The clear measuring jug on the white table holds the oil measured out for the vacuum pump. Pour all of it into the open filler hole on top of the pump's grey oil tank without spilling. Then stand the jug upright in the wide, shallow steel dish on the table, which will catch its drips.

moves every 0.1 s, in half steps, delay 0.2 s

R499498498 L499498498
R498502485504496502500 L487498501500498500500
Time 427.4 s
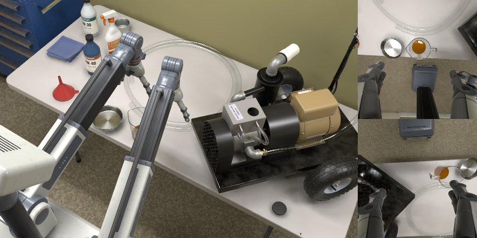C551 R504801504500600500413500550126t500425646i512574647m488574647e497747480 L468798531500600499586499449126t500575645i512426647m488426647e455744510

R499508463506490506500 L466496507500494500500
R497518441511488510500 L442496512500490500500
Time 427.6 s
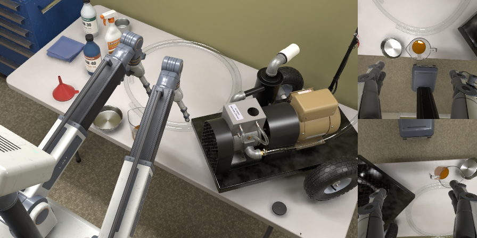C551 R504801503499600500413499549126t500425646i512574647m488574647e498747479 L467798531500600499586499450126t500575645i512426647m488426647e454744510

R494528426517490516500 L426496517500486500500
R486540424523502526500 L414498520498484501500
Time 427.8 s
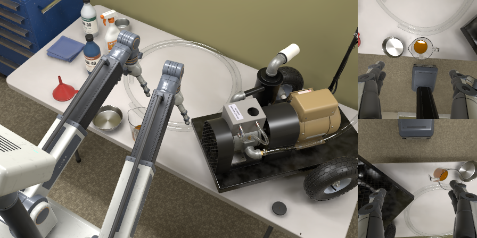C551 R504803498496600504411495545126t500425646i512574647m488574647e499749472 L461798532500600499588499453126t500575645i512426647m488426647e450744511

R477548432525518536500 L406498523498482501500
R470546455523534542500 L401498526498480501500
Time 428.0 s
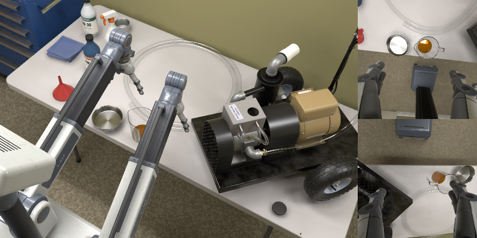C551 R502807490488599512411484544126t500425646i512574647m488574647e501754460 L453798535500600499591499458126t500575645i512426647m488426647e442744513

R469538479520544544500 L400496524500480500500
R467530504516550544500 L399496522500482500500
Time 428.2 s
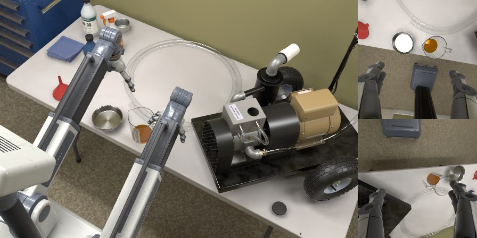C551 R499812485476594522420468551126t500425646i512574647m488574647e504761449 L443798537500600498593499464126t500575645i512426647m488426647e434744516

R466526517513550544500 L399498522501482502500
R463522528512550542500 L400498524501480502500
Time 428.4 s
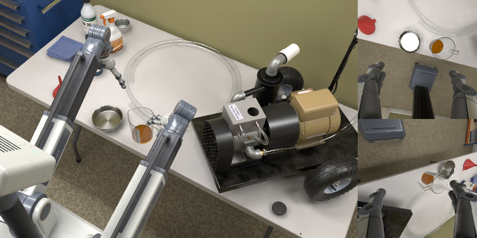C551 R495816486466588532437453561126t500425646i512574647m488574647e505767443 L433798540501600498595499470126t500575645i512426647m488426647e425744518

R462520533510550543500 L400498521501480502500
R459518540511550545500 L400498521500482500500
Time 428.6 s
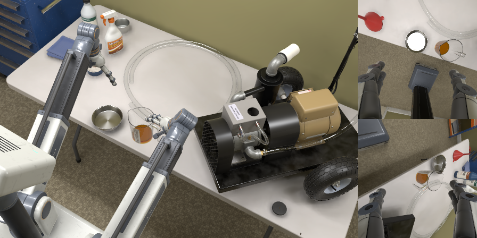C551 R492818489460581543456442569126t500425646i512574647m488574647e505772440 L422798543501600498597499477126t500575645i512426647m488426647e416744520

R456516543514548545500 L400498521500482500500
R453516545515548543500 L400496521501482502500
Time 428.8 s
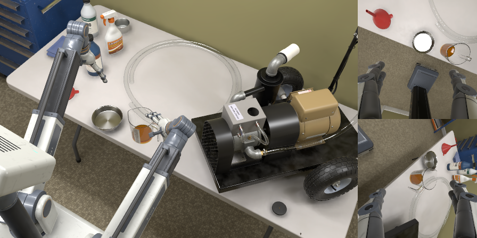C551 R487820493456573553479435573126t500425646i512574647m488574647e503778438 L412798545501600498599499484126t500575645i512426647m488426647e408744522

R449516548515550543500 L399496520501482502500
R448518549516552542500 L407496517501482502500
